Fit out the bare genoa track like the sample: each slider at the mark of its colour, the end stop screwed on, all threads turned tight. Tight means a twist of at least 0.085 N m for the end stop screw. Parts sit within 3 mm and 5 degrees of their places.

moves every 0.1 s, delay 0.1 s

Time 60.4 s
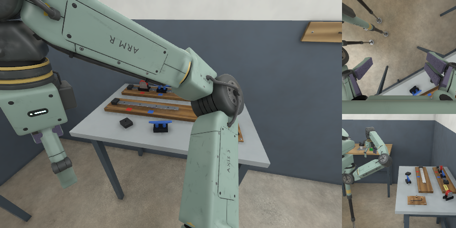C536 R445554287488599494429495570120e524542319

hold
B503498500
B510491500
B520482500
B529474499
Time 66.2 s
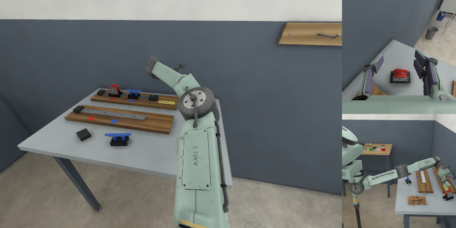C536 R527583425579555529534500406076e516553326

hold
R498504498
R496509496
R496517495500501500500
R496526495
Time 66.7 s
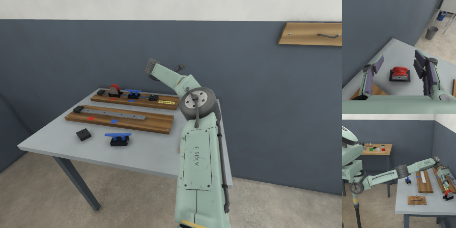C536 R526586424579554529534500406076e518554326

R498533497
R499534499
R500528500
R500522500
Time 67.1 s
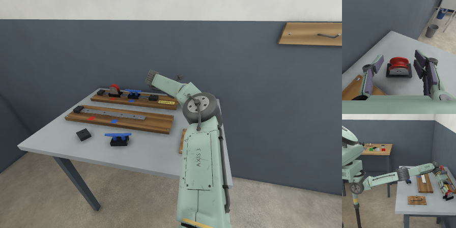C536 R525600423579554528534500406076e520559327

R500514500
R500508500
hold
hold
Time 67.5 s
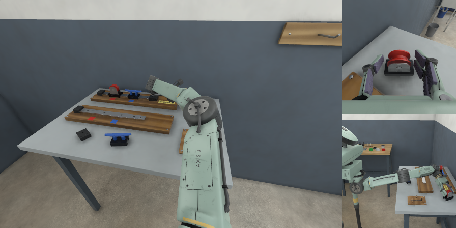C536 R525604423579554528534500406076e520561327

R500500500500500501460
R500500500500500500460
R500500499500500500460
R500500500500500500460
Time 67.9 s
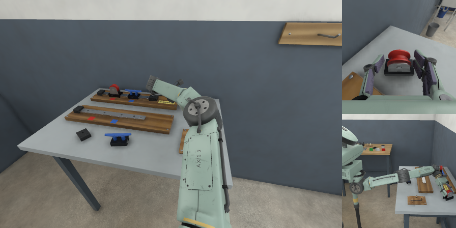C536 R525604423579554528534500406070e520561327

R501499500500501500460
R500500500500500500460
R500500500500500500490
R500500500499500500490
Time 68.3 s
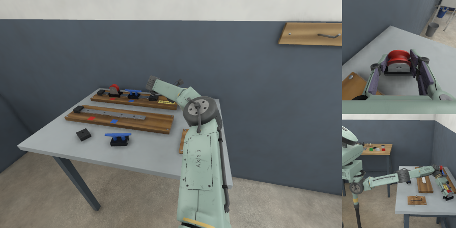C536 R525604423579555528533500406053e520561327

R500500500500500500490
R500500500500500500500
R500500500
hold
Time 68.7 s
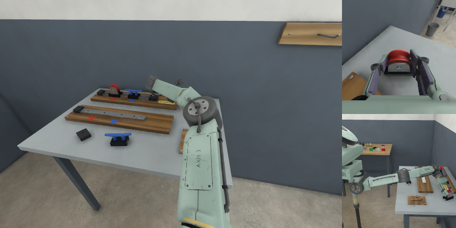C536 R525604423579555528533500406052e520561327

hold
R499494499
R498487498499498500500
R493477494499495501500
R486471489499491502500
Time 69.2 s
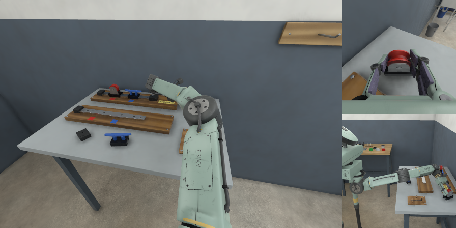C536 R524602423579555528534500406052e520560327

R476471482499484503500
R468478475498479503500
R461487470498474502500e540486480
R457495467498472502500e543506484
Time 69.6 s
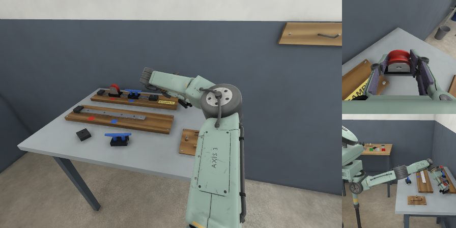C536 R513590414566558547558500419052e535547318

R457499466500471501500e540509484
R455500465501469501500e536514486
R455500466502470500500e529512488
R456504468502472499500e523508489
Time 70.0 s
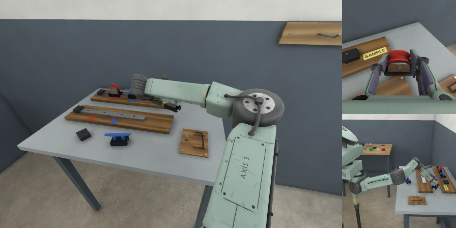C536 R497589401543559568584500446052e548550313

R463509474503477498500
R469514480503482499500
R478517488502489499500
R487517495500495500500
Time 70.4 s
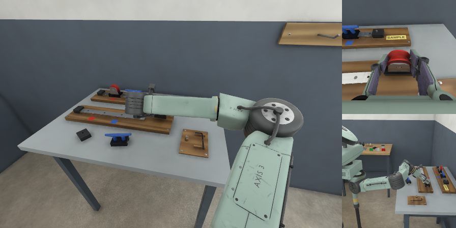C536 R480594389517555582598500480052e555554310

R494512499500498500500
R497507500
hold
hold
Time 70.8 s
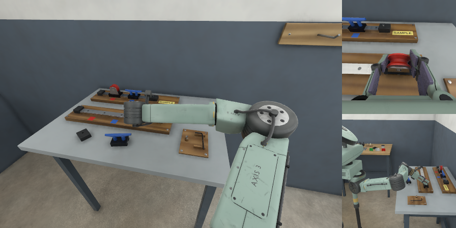C536 R477598389515554583598499483052e554556311

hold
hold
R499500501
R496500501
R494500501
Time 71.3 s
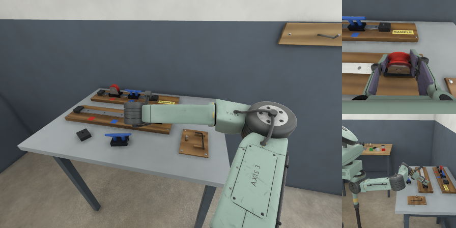C536 R477598389515554582598499482052e553556312

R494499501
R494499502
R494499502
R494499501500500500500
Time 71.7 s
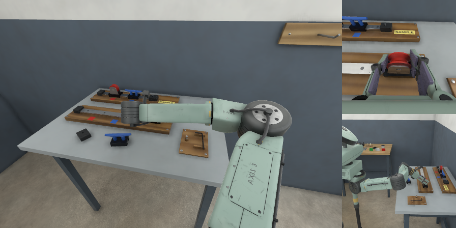C536 R474598390515555582598500482052e551556313

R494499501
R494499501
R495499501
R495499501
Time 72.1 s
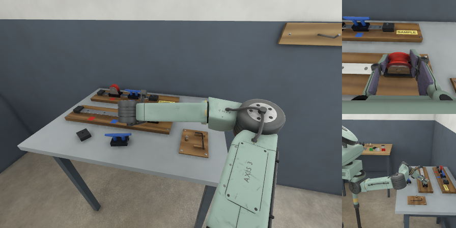C536 R472598390515555582598499482052e549556314

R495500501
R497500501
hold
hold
